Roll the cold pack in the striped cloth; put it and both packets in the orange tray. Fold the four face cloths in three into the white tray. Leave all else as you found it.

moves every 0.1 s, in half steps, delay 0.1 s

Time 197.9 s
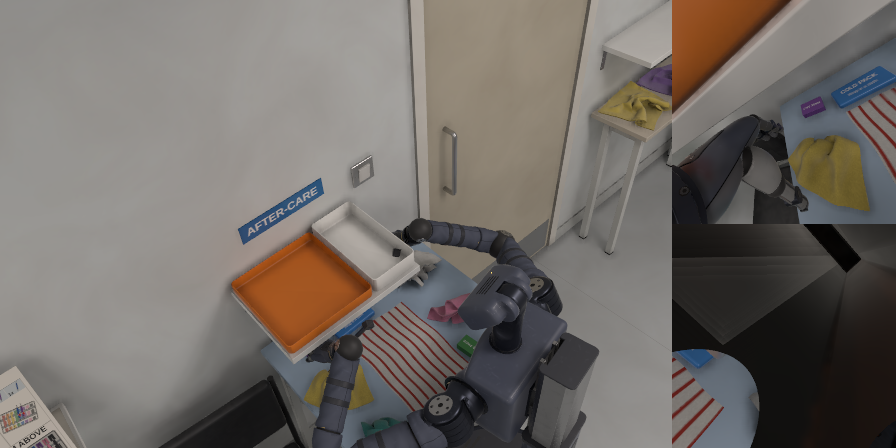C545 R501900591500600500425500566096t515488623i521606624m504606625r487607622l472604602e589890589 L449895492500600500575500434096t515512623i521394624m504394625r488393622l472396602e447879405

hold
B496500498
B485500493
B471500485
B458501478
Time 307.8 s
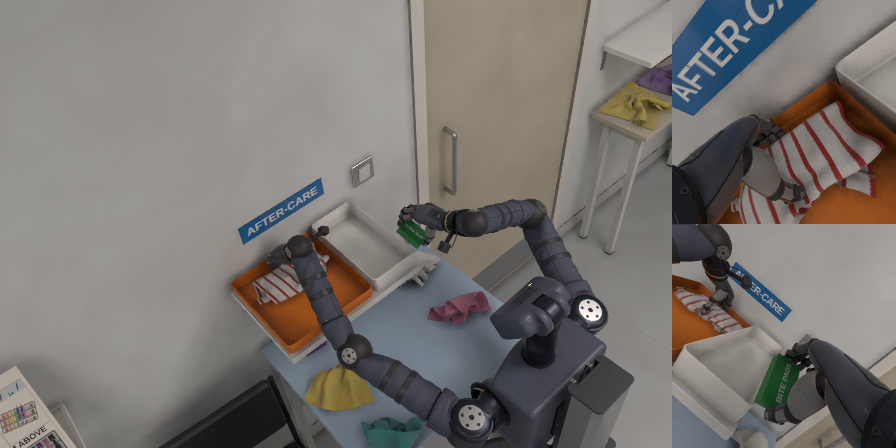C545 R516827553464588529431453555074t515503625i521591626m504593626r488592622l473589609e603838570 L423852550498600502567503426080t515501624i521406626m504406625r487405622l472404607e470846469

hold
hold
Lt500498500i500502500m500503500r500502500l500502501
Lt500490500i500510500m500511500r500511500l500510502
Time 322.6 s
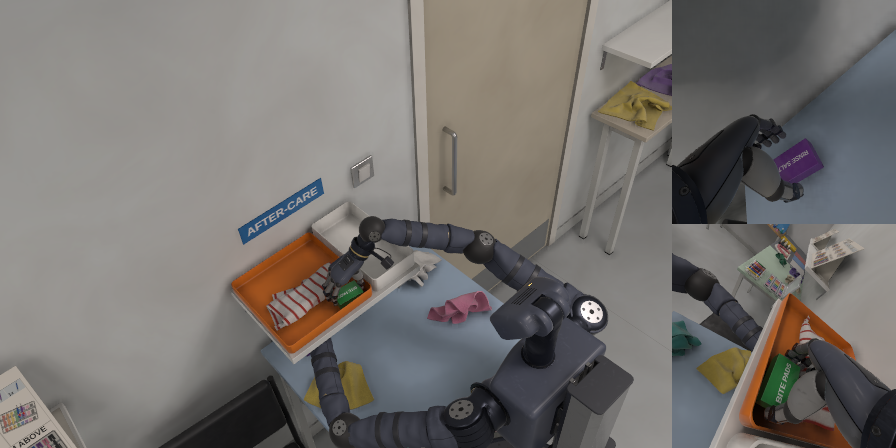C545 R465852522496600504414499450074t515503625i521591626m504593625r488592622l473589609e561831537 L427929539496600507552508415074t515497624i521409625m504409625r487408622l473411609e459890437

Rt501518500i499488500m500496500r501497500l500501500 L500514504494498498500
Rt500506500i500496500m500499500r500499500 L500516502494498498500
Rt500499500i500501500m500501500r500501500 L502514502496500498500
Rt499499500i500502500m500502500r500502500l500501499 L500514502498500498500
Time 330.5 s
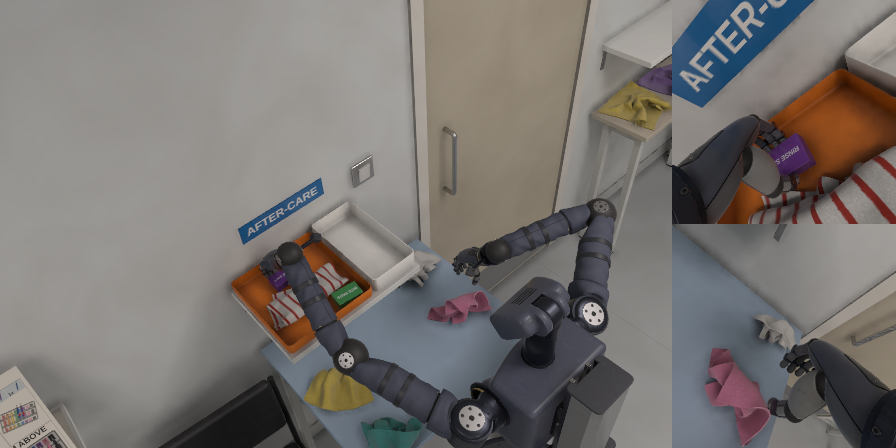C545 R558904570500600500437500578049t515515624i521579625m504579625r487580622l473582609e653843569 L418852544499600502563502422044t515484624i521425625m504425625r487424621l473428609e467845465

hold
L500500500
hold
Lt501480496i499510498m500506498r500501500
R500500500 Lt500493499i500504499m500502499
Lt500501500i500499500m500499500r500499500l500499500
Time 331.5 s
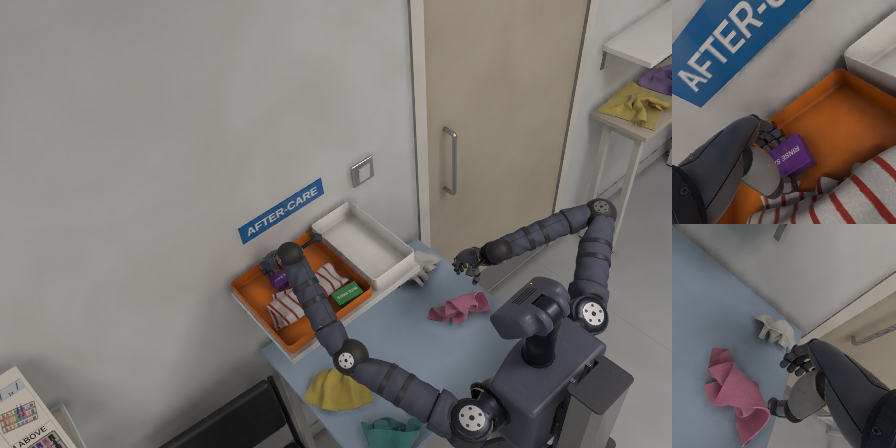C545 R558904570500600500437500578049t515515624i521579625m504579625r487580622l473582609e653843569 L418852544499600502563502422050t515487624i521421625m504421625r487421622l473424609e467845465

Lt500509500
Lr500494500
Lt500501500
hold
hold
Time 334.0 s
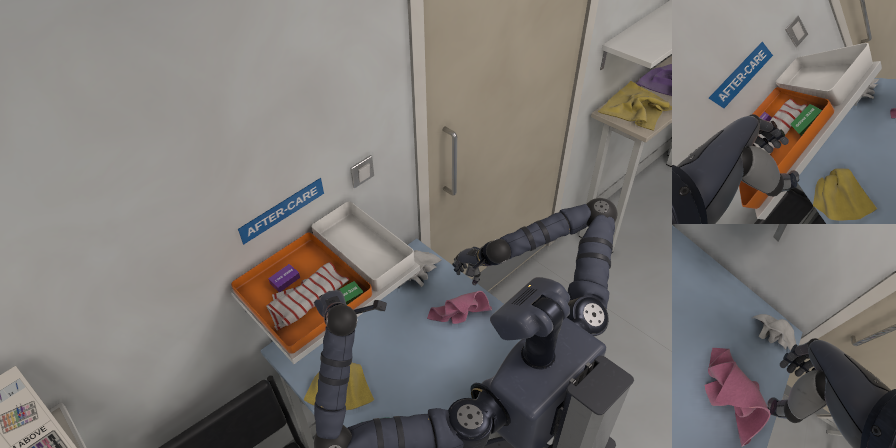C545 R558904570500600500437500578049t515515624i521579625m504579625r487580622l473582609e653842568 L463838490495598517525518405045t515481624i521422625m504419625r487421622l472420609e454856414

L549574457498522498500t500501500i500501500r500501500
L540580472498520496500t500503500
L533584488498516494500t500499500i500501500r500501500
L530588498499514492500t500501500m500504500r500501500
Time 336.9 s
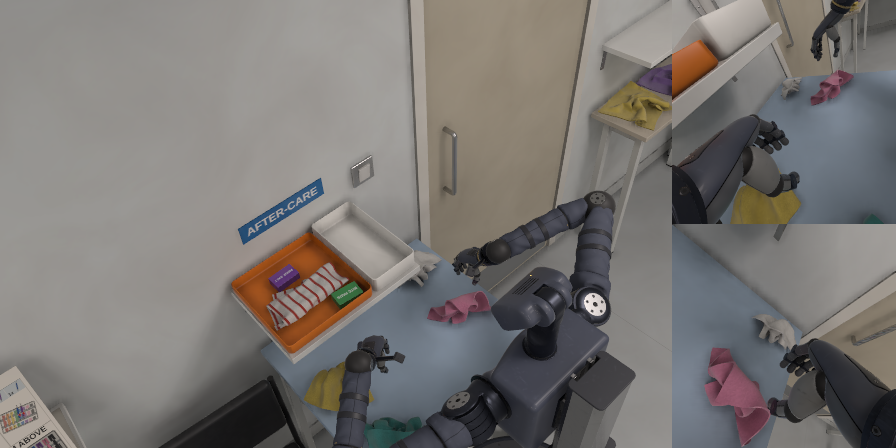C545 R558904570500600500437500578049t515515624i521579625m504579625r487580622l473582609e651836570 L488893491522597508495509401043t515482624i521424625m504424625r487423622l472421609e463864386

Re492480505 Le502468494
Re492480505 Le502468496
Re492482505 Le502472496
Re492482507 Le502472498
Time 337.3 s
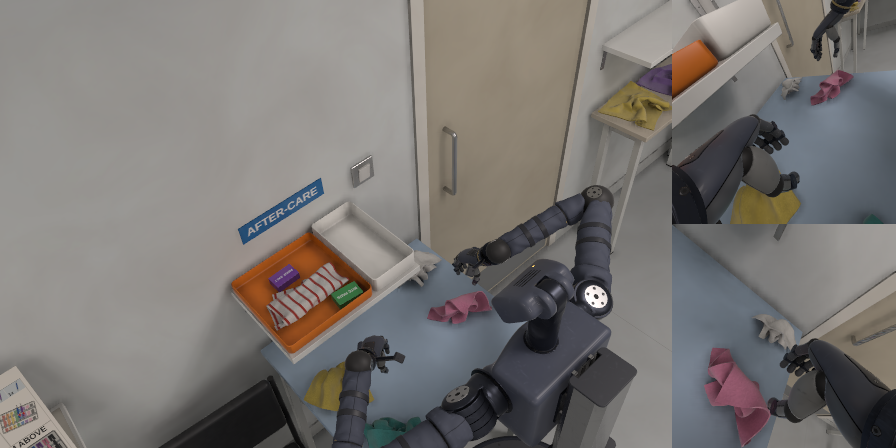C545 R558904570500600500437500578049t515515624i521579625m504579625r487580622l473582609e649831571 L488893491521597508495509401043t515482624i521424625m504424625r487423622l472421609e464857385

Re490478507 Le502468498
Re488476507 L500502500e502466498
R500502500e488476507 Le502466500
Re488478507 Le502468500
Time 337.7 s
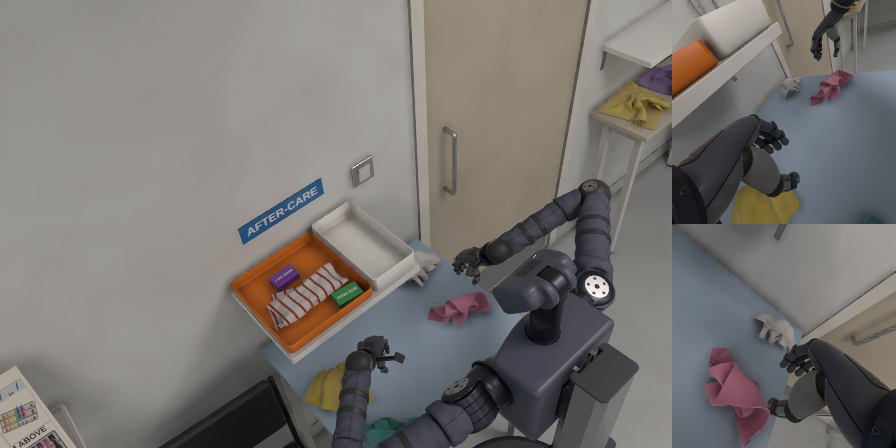C545 R558904570500600500437500578049t515515624i521579625m504579625r487580622l473582609e647827572 L488893491522597508495509401043t515482624i521424625m504424625r487423622l472421609e464850384

Re488478505 Le502468500
Re488478505 Le502470502
Re488480505 Le502470502
Re488478505 Le502470502
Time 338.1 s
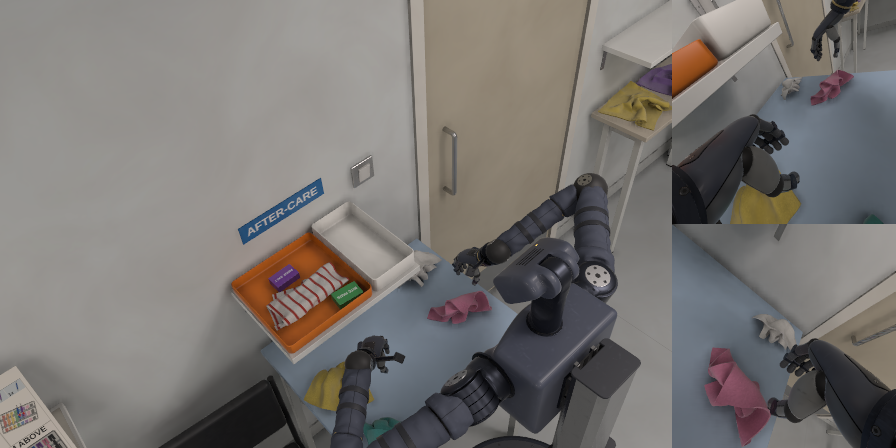C545 R558904570500600500437500578049t515515624i521579625m504579625r487580622l473582609e644822574 L488893491522597508495509401043t515482624i521424625m504424625r487423622l472421609e465843384

Re488478505 Le502470504
Re488480503 Le502472504
Re488480503 Le502472504
Re488480503 Le502472504
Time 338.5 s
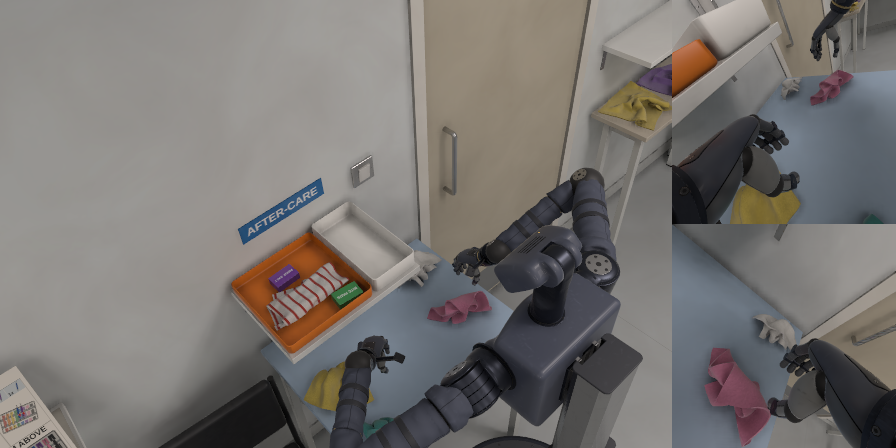C545 R558904570500600500437500578049t515515624i521579625m504579625r487580622l473582609e641817575 L488893491522597508495509401043t515482624i521424625m504424625r487423622l472421609e465837385

Re488480503 L500498500e502474504
Re488482501 Le502476504
Re488484501 Le504478504
R500498500e488482501 Le504476504
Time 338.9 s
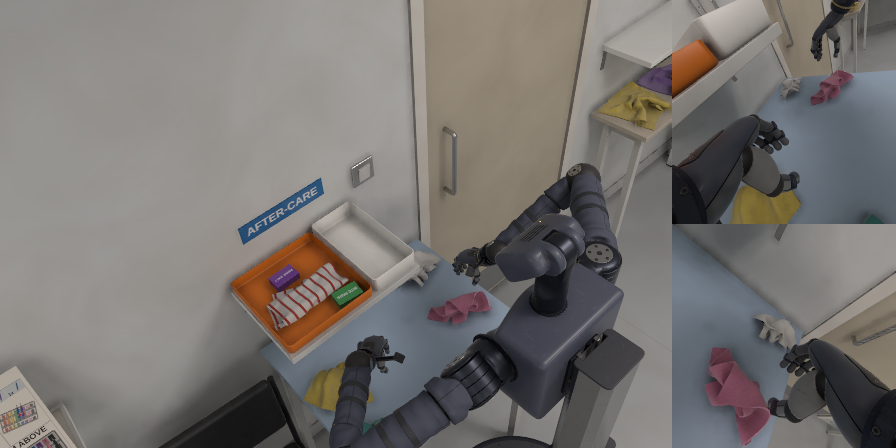C545 R558904570500600500437500578049t515515624i521579625m504579625r487580622l473582609e639813575 L488893491522597508495509401043t515482624i521424625m504424625r487423622l472421609e465831386

Re486480501 Le504476506
Re486482501 Le504476506
Re490486499 Le504480506
R500498500e492488499 Le502484504
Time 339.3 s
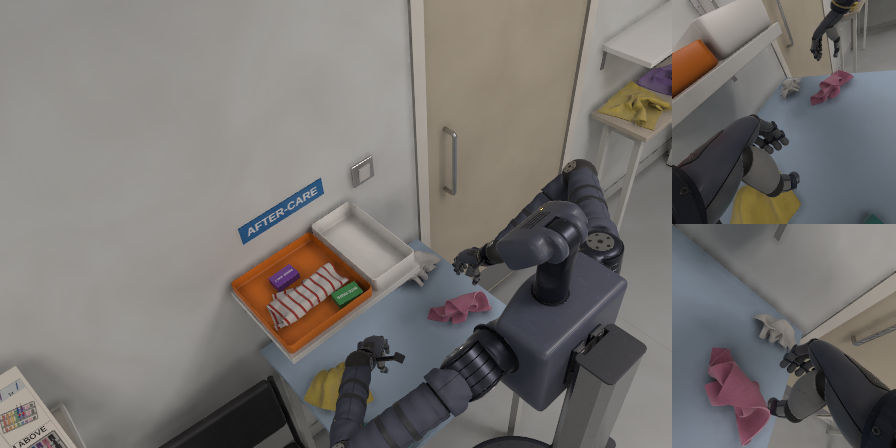C545 R558904570500600500437500578049t515515624i521579625m504579625r487580622l473582609e636809576 L488893491522597508495509401043t515482624i521424625m504424625r487423622l472421609e466826387

Re492490499 Le502486504
Re494490500 L500498500e502486504
Re494492500 Le502488502
Re494494500 Le502490502
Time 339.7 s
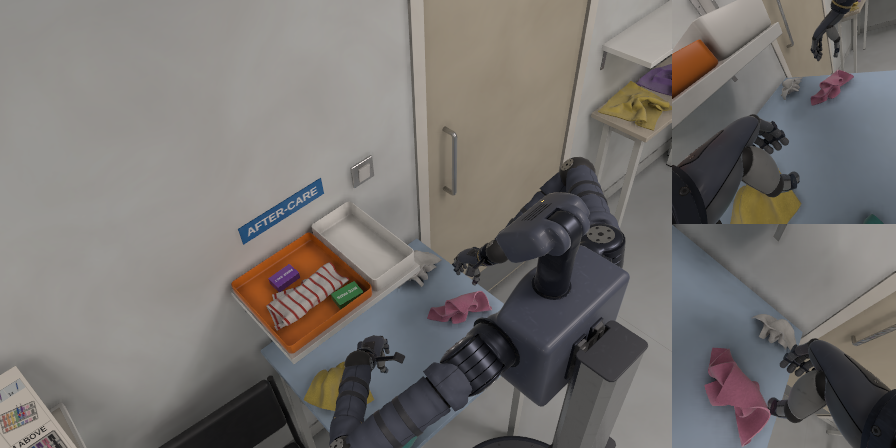C545 R558904570500600500437500578049t515515624i521579625m504579625r487580622l473582609e634807575 L488893491522597508495509401043t515482624i521424625m504424625r487423622l472421609e467823388

Re496494500 L500498500e502492502
Le502494502
L500498500
R500498500
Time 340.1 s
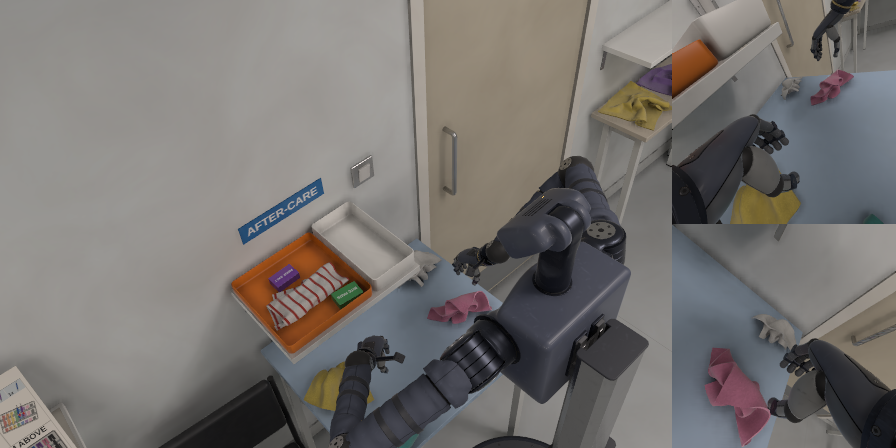C545 R558904570500600500437500578049t515515624i521579625m504579625r487580622l473582609e633805575 L488893491521597508495509401043t515482624i521424625m504424625r487423622l472421609e467821389

hold
hold
hold
R502500496504500502500i500499500r500499500l500499500
R505502490510498507500t500501500r500498500l500498500e518520493
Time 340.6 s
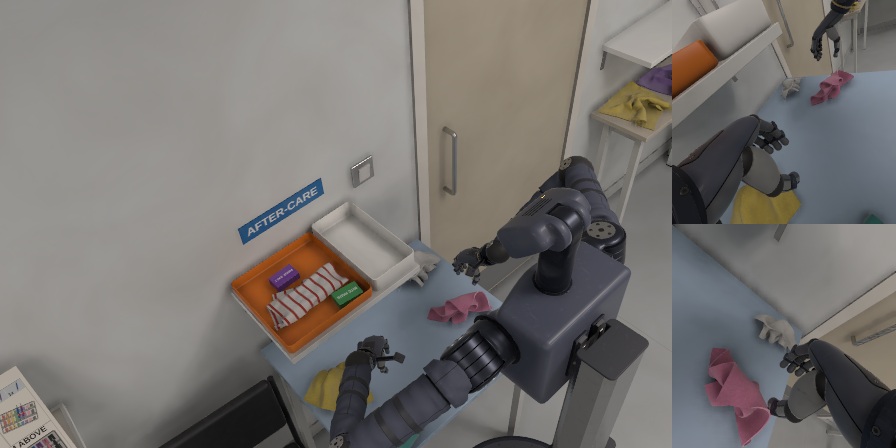C545 R558904570500600500437500578049t515515624i521579625m504579625r487580622l473582609e633805575 L488893491521597508495509401043t515482624i521424625m504424625r487423622l472421609e467821389

R507506482515498511500t500505500i500498500m500499500e531542486
R509510479521498515500t500502500m500498500e533554480
R512514475523498519500t500504500i500498500r500499500l500499500
R510516473525498522500t499500500m500498500r500498500l500498500
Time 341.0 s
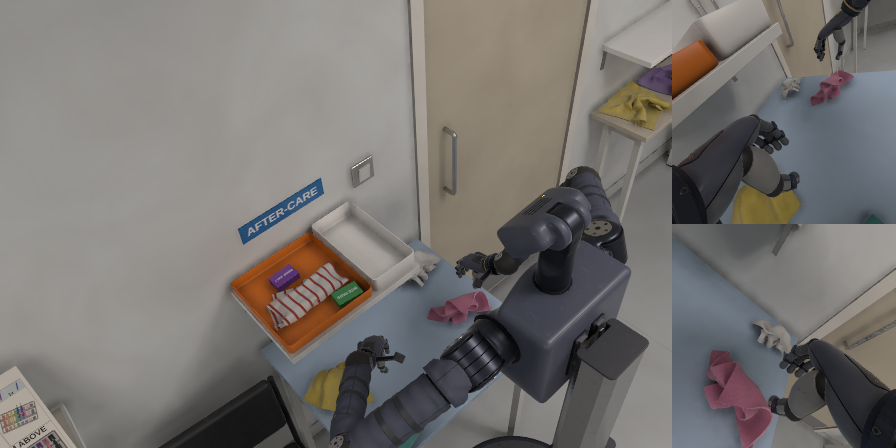C545 R560906567490599513437484576045t515518624i521577625m504578625r487578622l473580609e638813573 L488893491521597508495509401043t515482624i521424625m504424625r487423622l472421609e467821389

R508518470525498522500t500504500i500498500m500499500
R506518470525496522500t500499500i501500500r500498500l500498500
R508520470525496522500t500504500i500498500m500499500
R510522469525498522500t500499500i500498500m500497500r500498500l500498500e487552477
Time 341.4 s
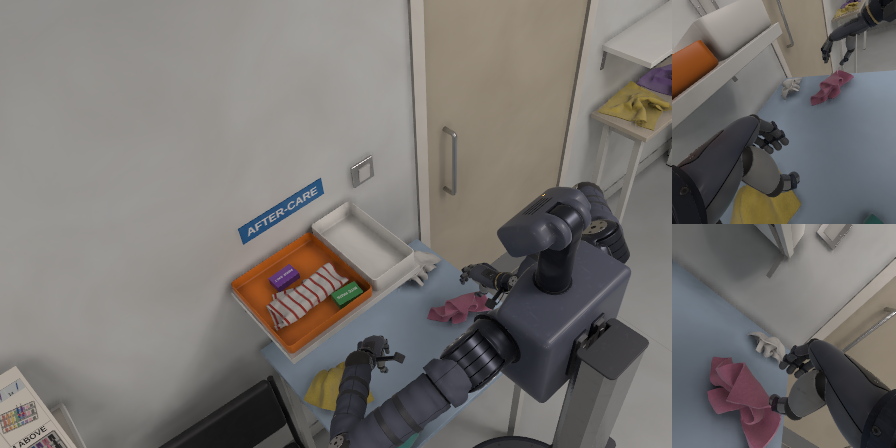C545 R561909561474592530440460569042t515520624i521576625m504576625r487576622l473578609e640824568 L488893491522597508495509401043t515482624i521424625m504424625r487423622l472421609e467821389

R508524466525498522500t500503500m500499500
R506528466525496522500t500501500i500498500m500497500r500498500l500498500
R506530466525496520500t500503500m500499500
R506532468525498522500t500501500i500498500m500497500r500498500l500498500e495564454
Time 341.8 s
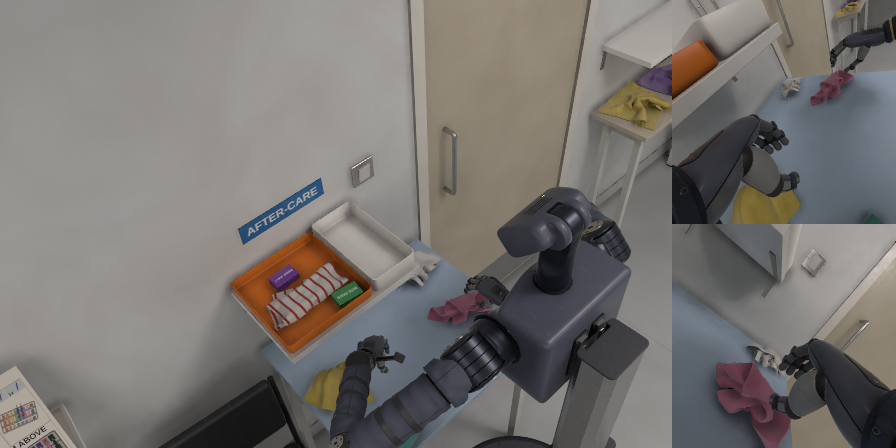C545 R562914555459579545446439559037t515522624i521573625m504574625r487574622l473576609e638836562 L488893491521597508495509401043t515482624i521424625m504424625r487423622l472421609e467821389

R508534470525498522500t500503500m500499500r500498500e497564448
R510536473523496521500t500501500i500498500m500498500r500498500l499498500e495560446
R507534478521496519500t500504499i500498500m500499500e495554446
R505530482517498517500t500499500m500498500r500499500l500499500e497546446
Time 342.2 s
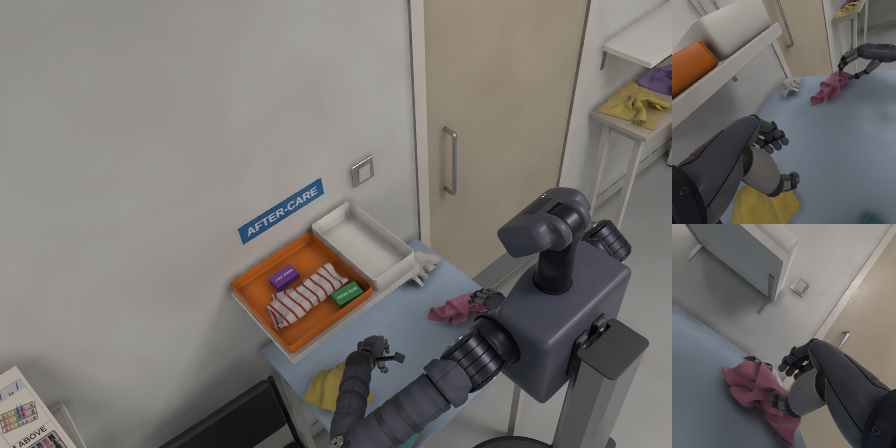C545 R563921549446563556457422545032t515524624i521571625m504571625r488572622l472574609e636850551 L488893491521597508495509401043t515482624i521424625m504424625r487423622l472421609e467821389

R503522486513500511500m500499500e495532460
R503514492508500506500
hold
hold
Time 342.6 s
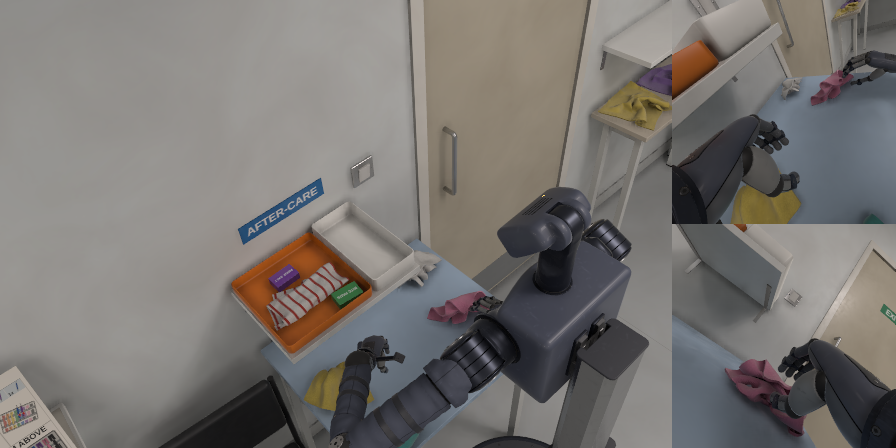C545 R564925547441553561463415538032t515523624i521570625m504570625r488571622l473573609e635857542 L488893491521597508495509401043t515482624i521424625m504424625r487423622l472421609e467821389

R500500500500500500500
hold
hold
R498500504
R494502508t500501500l500499500
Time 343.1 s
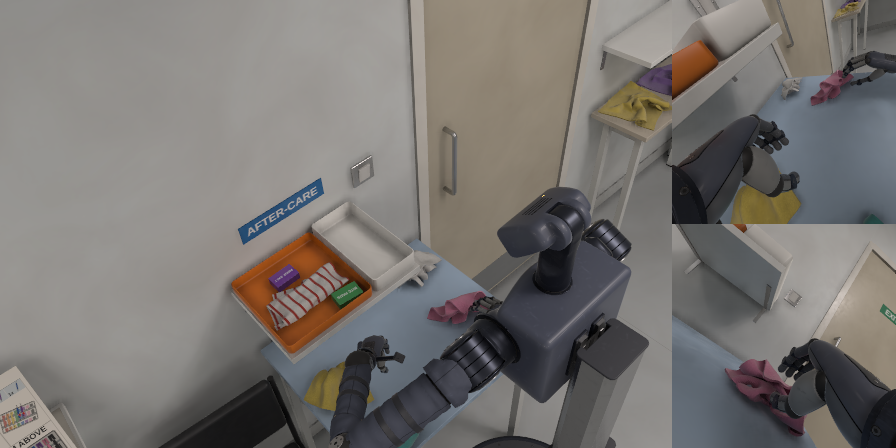C545 R564925547441553561463415538032t515523624i521570625m504570625r488571622l473573609e635857542 L488893491521597508495509401043t515482624i521424625m504424625r487423622l472421609e467821389

R487502511
R483502515r500499500
R483502517t500505499i500498500m500499500
R483502515t500501500i500501500m500500501r500499500l500499500
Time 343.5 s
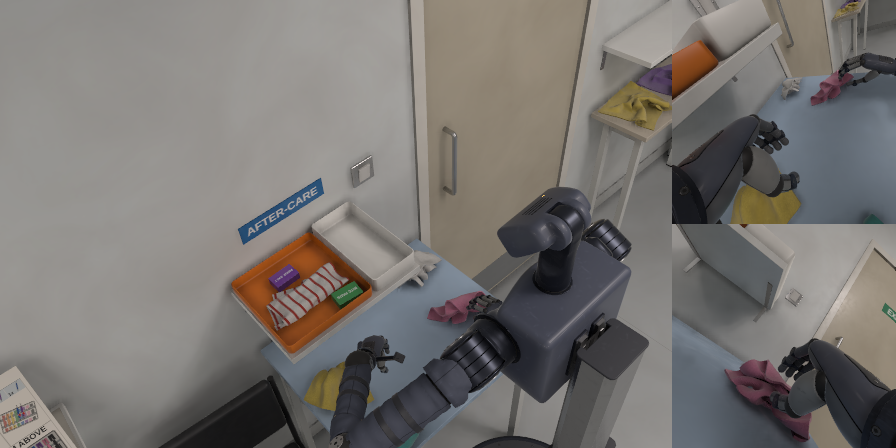C545 R561925550441553561463415538031t515524624i521570625m504570625r488570622l473572609e634857542 L488893491521597508495509401043t515482624i521424625m504424625r487423622l472421609e467821389

R483500515t500504500i500498500m500499500
R485500515t500499500i500499500m500498500r500499500l500498500
R485500517t500503500i500498500r500499500
R485498517t500499500i500501500m500499500r500498500l500498500
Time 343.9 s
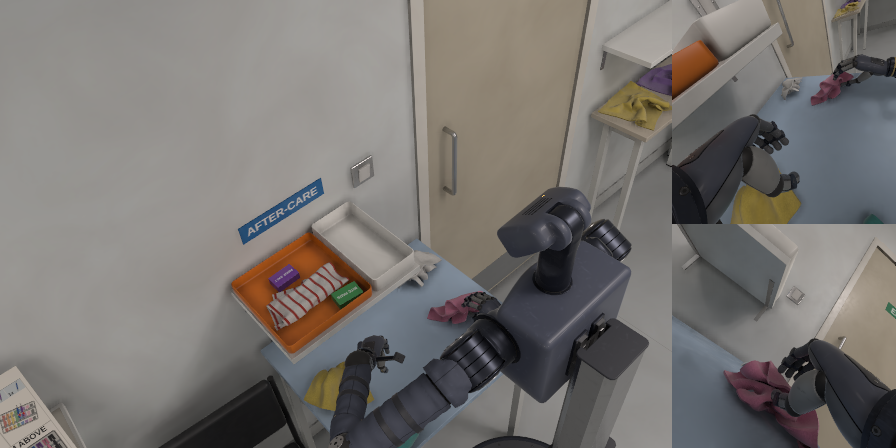C545 R557926553441553561463415538027t515527624i521568625m504569625r488569622l473571609e632857543 L488893491521597508495509401043t515482624i521424625m504424625r487423622l472421609e467821389

R485492515t500504500i500498500
R487490513t500499500m500498500
R493488510t500503500r500495500l500495500
R498490506t500498500m500499500r500499500l500499500
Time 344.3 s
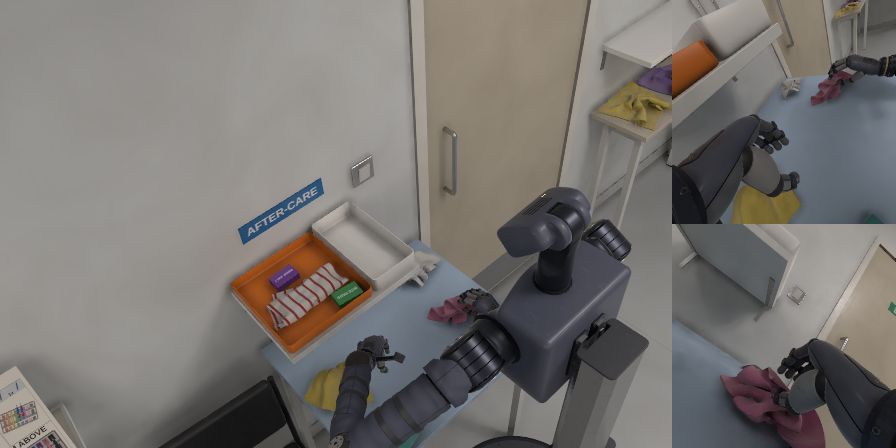C545 R554924556441553561463415538024t515528624i521567625m504567625r488567622l473569609e631856544 L488893491521597508495509401043t515482624i521424625m504424625r487423622l472421609e467821389

R498494504l500501500
Rr500502500
hold
hold
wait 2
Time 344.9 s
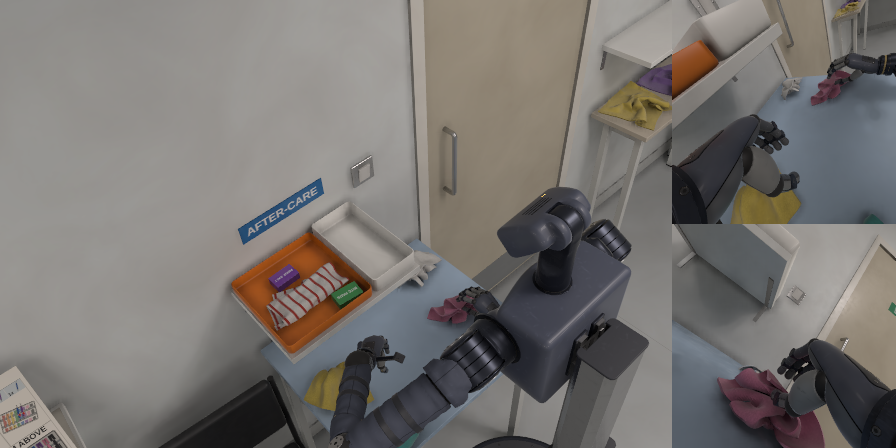C545 R554923557441553561463415538025t515527624i521566625m504567625r488567622l473569609e631855545 L488893491521597508495509401043t515482624i521424625m504424625r487423622l472421609e467821389

R500500498
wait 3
R496500502t500502500i500499500m500499500r500494500l500494500
R492500505t500507498i500497499m500498499
R489498509t500501500i500499500m500499500
R489498509t500504500i500498500m500498500l500498500
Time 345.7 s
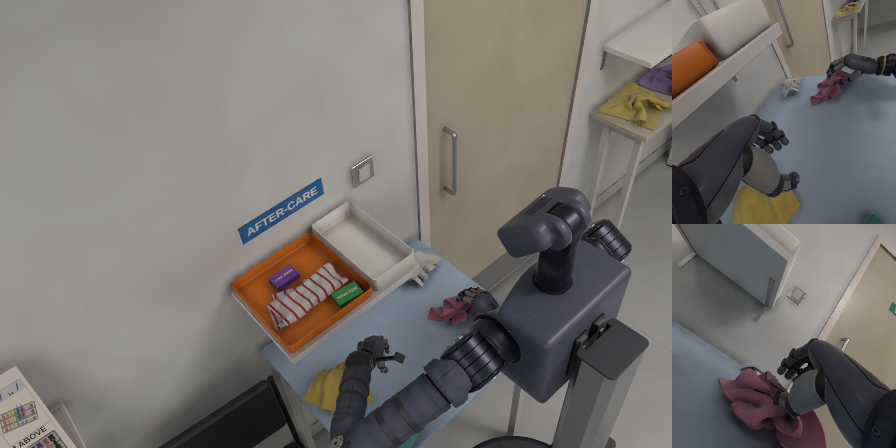C545 R553923557441553561463415538021t515530624i521565625m504566625r488562622l473564609e630856545 L488893491521597508495509401043t515482624i521424625m504424625r487423622l472421609e467821389

R494498506t500506499i500497500m500498500
Rt500499500i501500500m500499500
Rt500497501i500501500r500501500l500502500
Ri500501500r500503500l500503500
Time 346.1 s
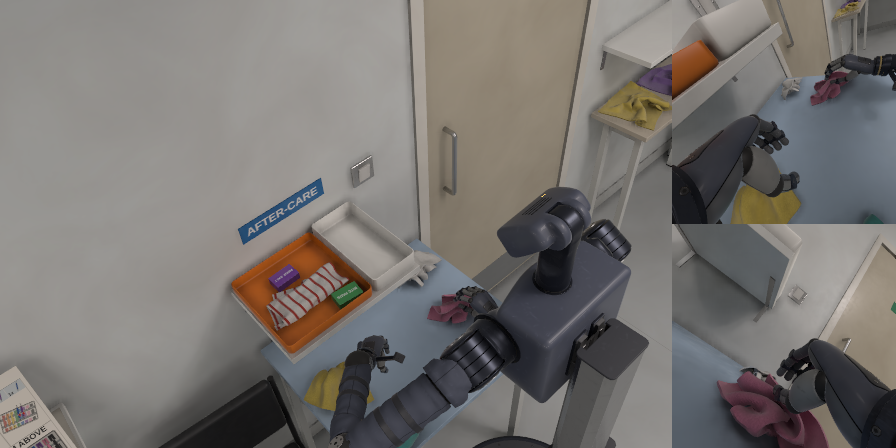C545 R551923558441553561463415538014t515534623i521563625m504564625r488561622l473563609e630855546 L488893491521597508495509401043t515482624i521424625m504424625r487423622l472421609e467821389

Rt500501501i500498500m500498500r500501500l500501500
R500502500t500503499i500499500m500499500r500497500l500497500
Rt500502500i500499500m500498500r500499500l500499500
Rt500503499m500499500
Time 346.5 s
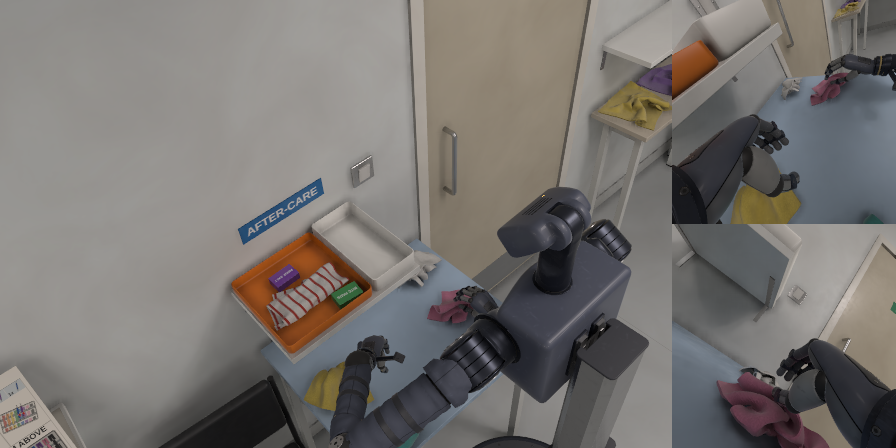C545 R551923558441553561463415538016t515532624i521562625m504563625r488562622l473564609e630855546 L488893491521597508495509401043t515482624i521424625m504424625r487423622l472421609e467821389

Rt500507498i500498499r500499500l500499500
Rt500499500i500501500
R502502500t500501500i500499500m500499500r500496500l500496500
R502504498t500498501i500500501m500497500
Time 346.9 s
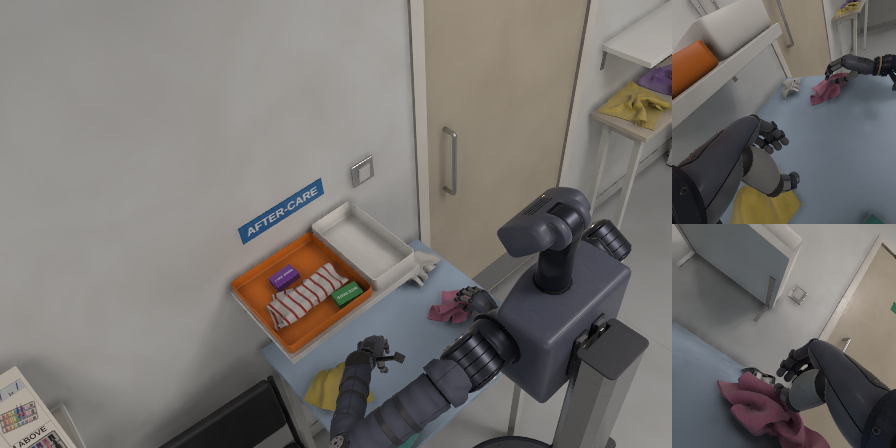C545 R551923558441553561463415538010t515537623i521562624m504562625r488560622l473562609e630856546 L488893491521597508495509401043t515482624i521424625m504424625r487423622l472421609e467821389

R502504498t500501501i500497501m500495500r500494500l500495500
R502504498t500502501i500496500m500495500r500494500l500495500
Rt500503501i500495500m500495500r500494500l500495500
Rt500504500i500495500m500495500l500496500
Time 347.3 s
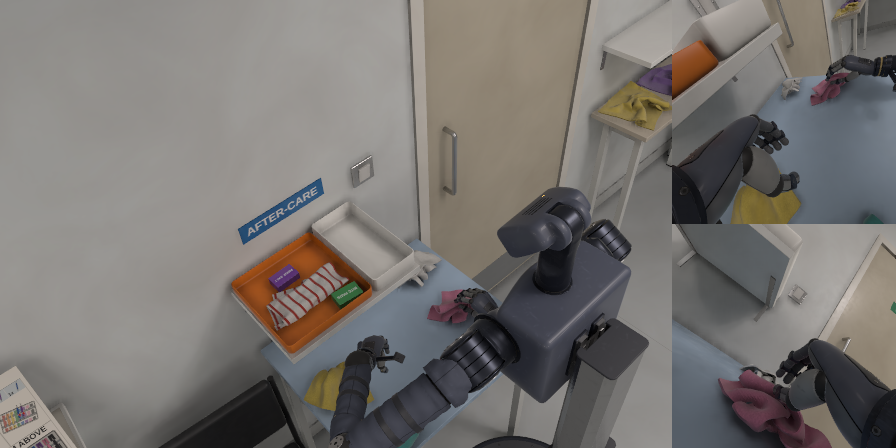C545 R552924558441553561463415538008t515536624i521559626m504557625r488554622l473557609e630856545 L488893491521597508495509401043t515482624i521424625m504424625r487423622l472421609e467821389

R500500500t500505500i500495500m500495500
Rt500505500i500494500
Rt500503499i500498499m500499499
Rt500508497i499495498m500498499
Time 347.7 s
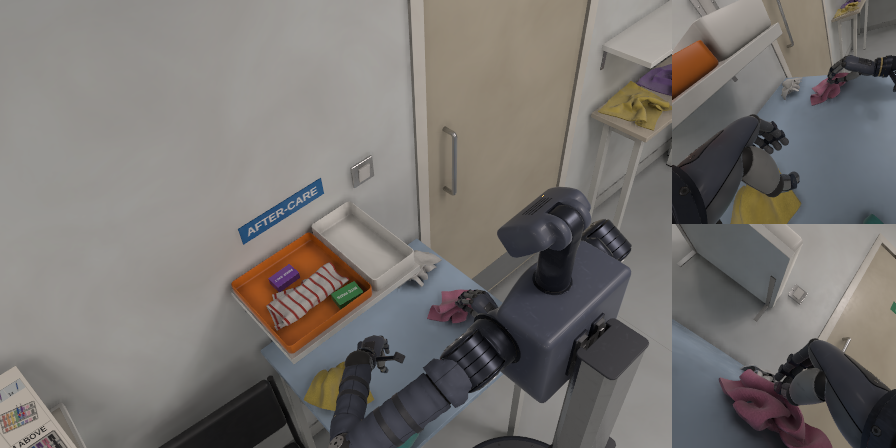C545 R552924558441553561463415538000t515541625i521554626m504551625r488551622l473553609e629856545 L488893491521597508495509401043t515482624i521424625m504424625r487423622l472421609e467821389

Rt501512496i499493498m500496499
Rt501508498i500495499m500497500
Rt500503499i500497499m500499500
hold
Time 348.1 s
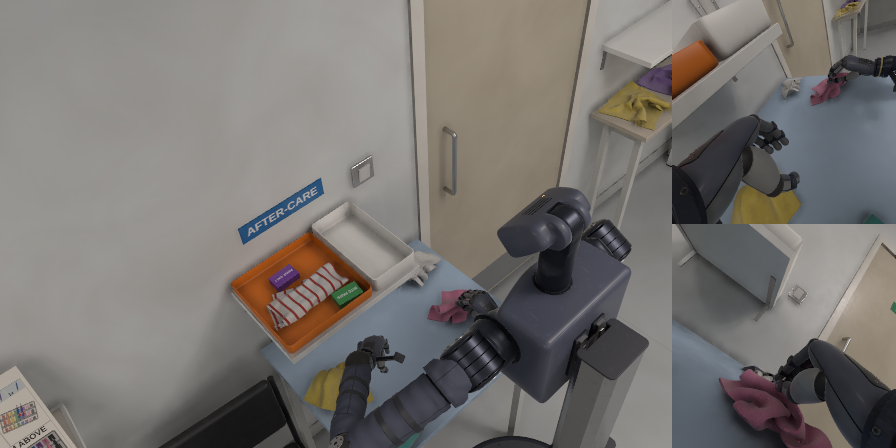C545 R552924558441553561463415538000t515543624i521552626m504550625r488551622l473553609e629856545 L488893491521597508495509401043t515482624i521424625m504424625r487423622l472421609e467821389

hold
Rt501504499i500497499
R500498500r500501500e496496506
R500492500496502498500t500501500i500499500m500502500r500502500l500502500
R500484502492502494500t500495500i500504500m500507500r500506500l500505500
R500476506487504487500t500493500i500507500m500508500r500507500
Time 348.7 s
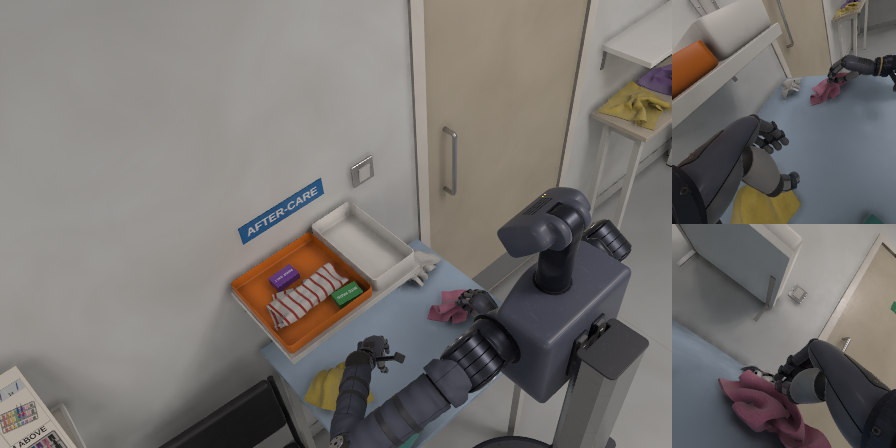C545 R552923558442554561463416539000t515542624i521553626m504550625r488552622l473553609e629855546 L488893491521597508495509401043t515482624i521424625m504424625r487423622l472421609e467821389

R495474510483508485500t500493500i500505499m500507500r500506500l500506500
R495480512481510483500t500494500i500505500m500505500r500505500l500506500
R493488516481510483500t500494500i500505500m500506500r500506500l500507500
R493494520479514483500l500505500
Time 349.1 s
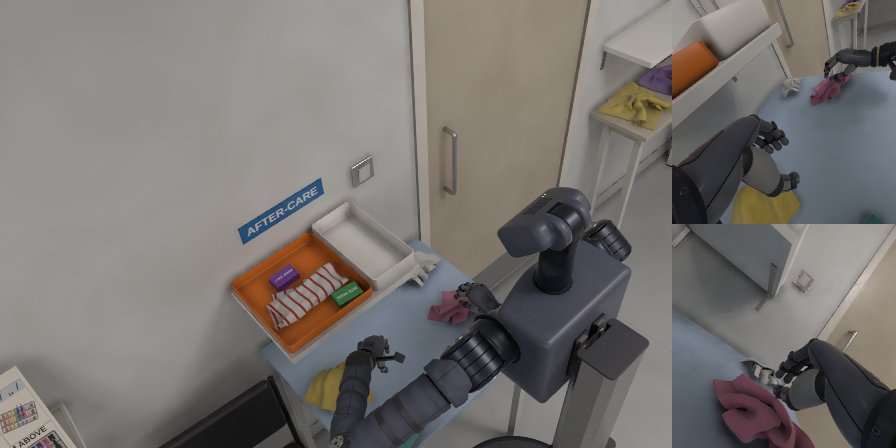C545 R552919560452567556456426551010t515535624i521559625m504559625r488559622l473561609e633850552 L488893491521597508495509401043t515482624i521424625m504424625r487423622l472421609e467821389

R489496523477516485500t500495500i500505500m500505500r500505500l500506500e495482518
R488498527477518485500e489482519
R488496531477520485500t500495500i500505500m500505500r500505500l500505500
R488496531475520484500
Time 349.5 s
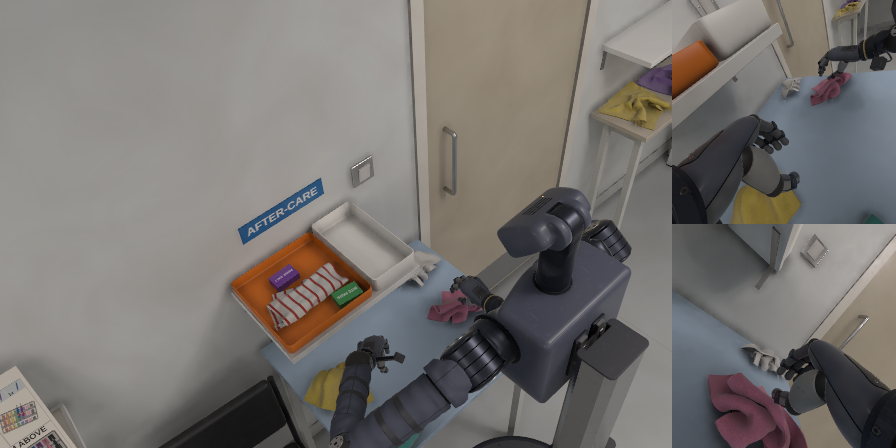C545 R550919564467581549455441567022t515529624i521565625m504565625r488566622l473568609e633846556 L488893491521597508495509401043t515482624i521424625m504424625r487423622l472421609e467821389

R488496531475520486500t500495500i500505500m500505500r500505500l500505500
R488498529475520486500
R490500529475522488500t500495500i500505500m500504500r500504500l500504500
R492504528475522490500
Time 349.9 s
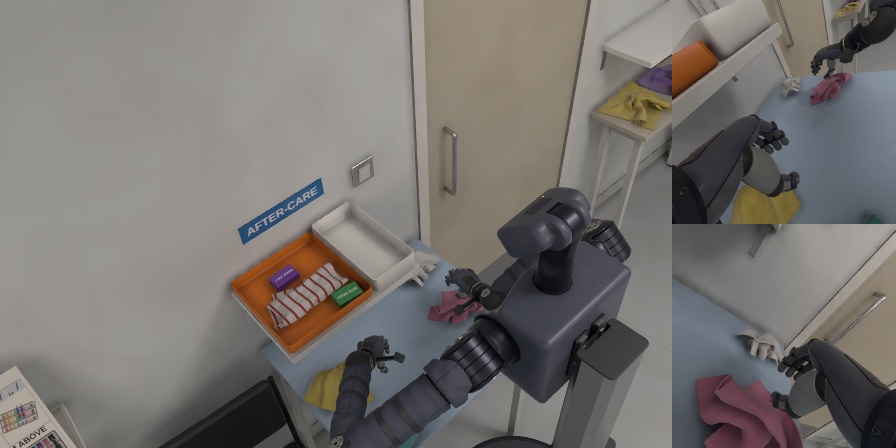C545 R548919571483592536461460583032t515524624i521570625m504571625r487571622l473573609e630843558 L488893491521597508495509401043t515482624i521424625m504424625r487423622l472421609e467821389

R492508528475520490500t500496500i500504500m500504500r500504500l499504500e477488511
R492514528475520490500
R492516526476520494500t501496500i500503500m500503500r500503500l500503500
R495516522478518497500
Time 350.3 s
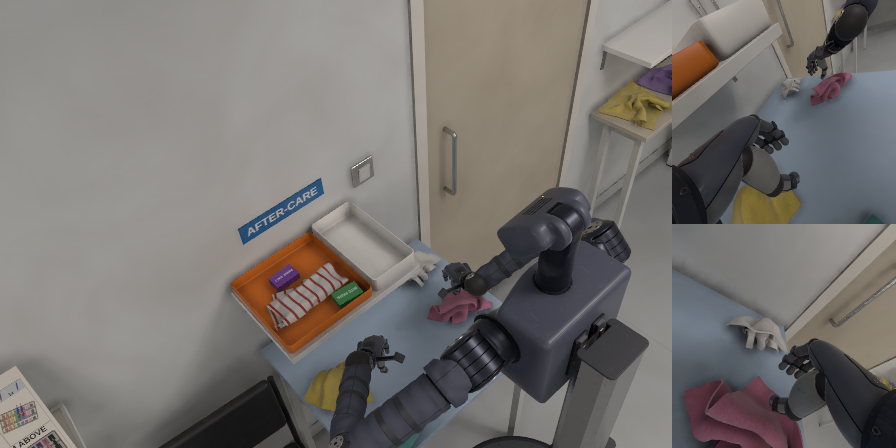C545 R546921576495598520473480594041t514519624i521575626m504575625r487575622l472578609e626841560 L488893491521597508495509401043t515482624i521424625m504424625r487423622l472421609e467821389

R497512518482514497500r500502500l500502500
R497508512488510497500t500499500m500501500
R499506508494506498500
R500502504
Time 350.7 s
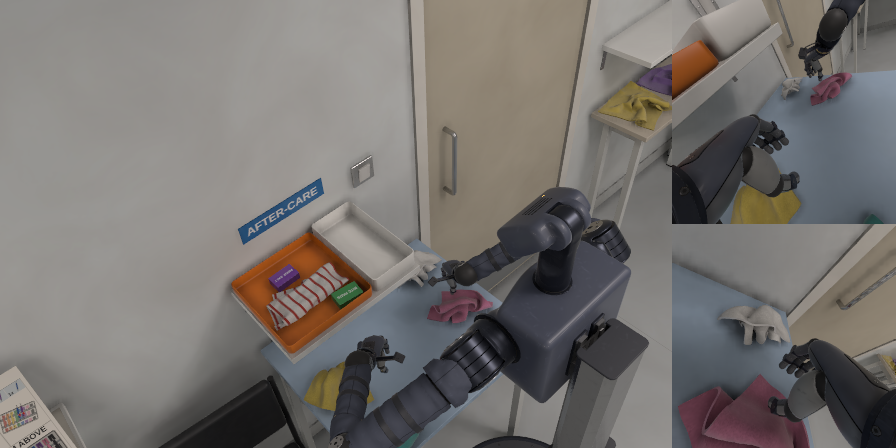C545 R545924579499600506483493598046t515516624i522577626m504577625r487578622l472580610e622841560 L488893491521597508495509401043t515482624i521424625m504424625r487423622l472421609e467821389

hold
R500498500500500500500
hold
hold
R502502500500494500500
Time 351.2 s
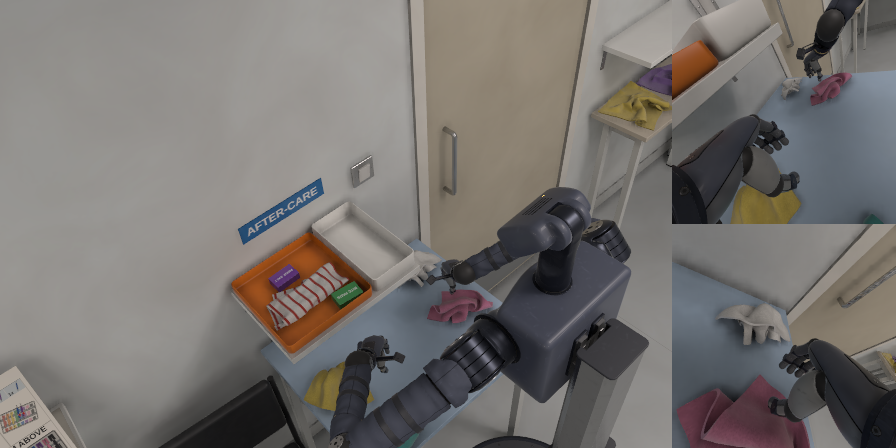C545 R545924580499600505484495599046t515516624i522577626m504577625r487578622l472580610e622841560 L488893491521597508495509401043t515482624i521424625m504424625r487423622l472421609e467821389

R504502500500486500500
R506502500500478500500
R506504500498472500500
R506504500498470500500e519482511
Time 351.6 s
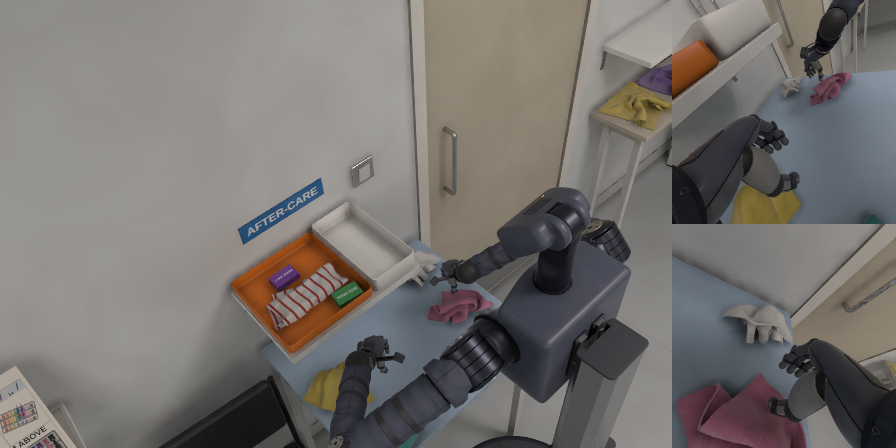C545 R546925580499600505475495597046t515516624i522577626m504577625r487578622l472580610e624840561 L488893491522597508495509401043t515482624i521424625m504424625r487423622l472421609e467821389

R504504500498470500500
R504506500500470500500
R504506500500470500500
R504506498498470500500
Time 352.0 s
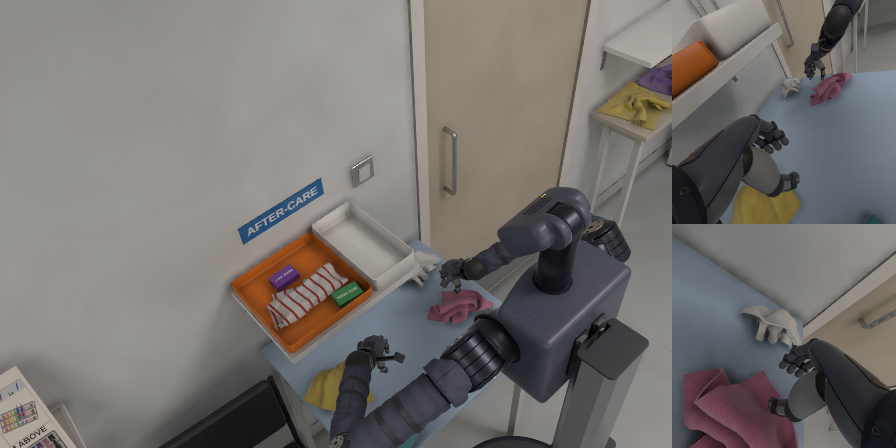C545 R547926580498600504453496588046t515516624i522577626m504577625r487578622l472580610e628837563 L488893491521597508495509401043t515482624i521424625m504424625r487423622l472421609e467821389

R506506498498470500500
R506508498500470500500
R504506500500470500500e507482510
R502508498498468500500
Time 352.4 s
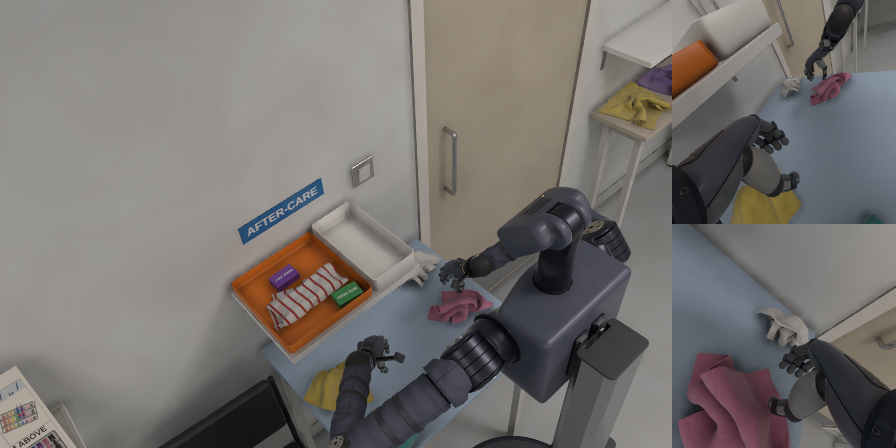C545 R548927580498600503434496575046t515516624i522577626m504577625r487578622l472580610e632834564 L488893491521597508495509401043t515482624i521424625m504424625r487423622l472421609e467821389

R502506500498466500500
R504508498500464500500
R504508498500464500500
R504510498500466500500
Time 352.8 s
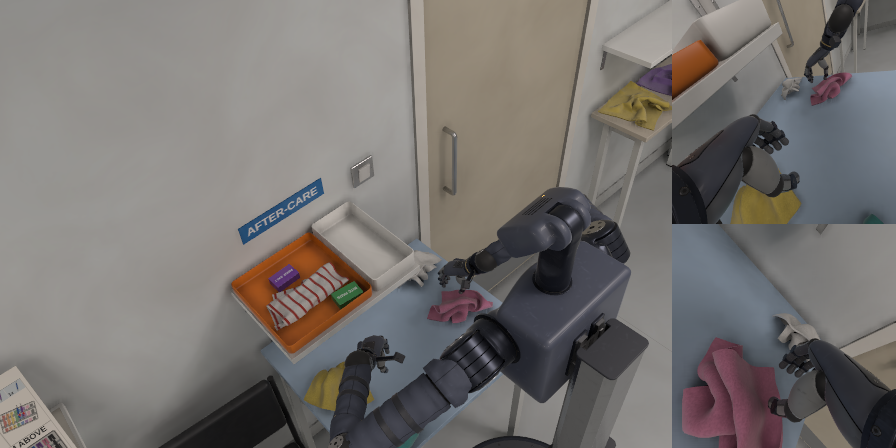C545 R548929579498600502417497556046t515516624i522577626m504578625r487578622l472580610e632830566 L488893491521597508495509401043t515482624i521424625m504424625r487423622l472421609e467821389

R502510500500468500500
R500514498498474500500
R500516500498480500500
R502518500500488500500
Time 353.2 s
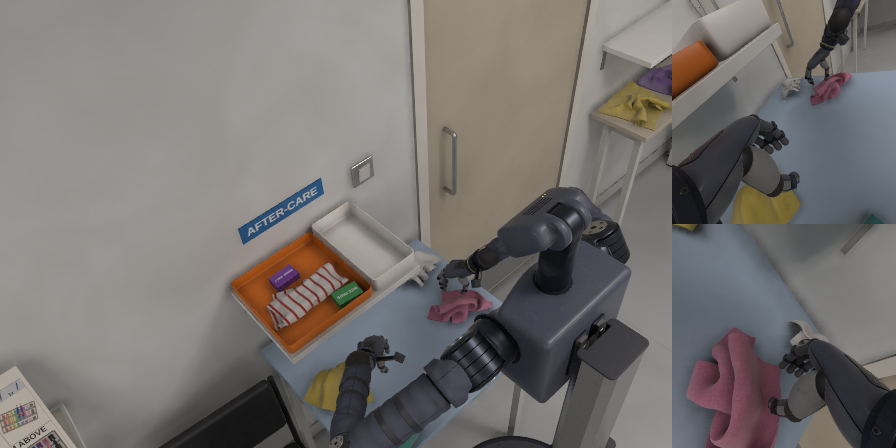C545 R549931579497600501406497535046t515516624i522577626m504577625r487578622l472580610e630828568 L488893491521597508495509401043t515482624i521424625m504424625r487423622l472421609e467821389

R500518500500492500500
R500520498500494500500
R500518500
R500512498
